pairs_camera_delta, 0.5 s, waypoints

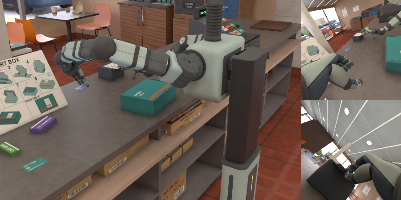R -180 -200 2088, -70 28 66, -42 -90 -7, 0, tips 13 32 104, 17 43 106, 3 44 104, -10 42 102. L -288 -79 1561, 47 71 52, 39 37 -85, 44, tips 13 -11 104, 17 -68 105, 3 -68 105, -10 -68 102. Base. Camera 1654, -2 -92 -39

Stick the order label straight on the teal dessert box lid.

R: position x=+14 y=-49 z=-33 rotation rx=-0.2 ry=+0.1 rz=-0.2 thumb thumb_x=+0 thumb_y=+7 thumb_z=-2 index index_x=+0 index_y=-7 index_z=-2 middle middle_x=+0 middle_y=-2 middle_z=+0 ring ring_x=+0 ring_y=-2 ring_z=-1 | L: position x=+1 y=-1 z=-1 grip=+1 thumb thumb_x=+0 thumb_y=+0 thumb_z=+0 index index_x=+0 index_y=-1 index_z=+0 middle middle_x=+0 middle_y=+1 middle_z=+0 ring ring_x=+0 ring_y=+0 ring_z=+0 | base forward=+0 left=+0 turn_left=+0.0
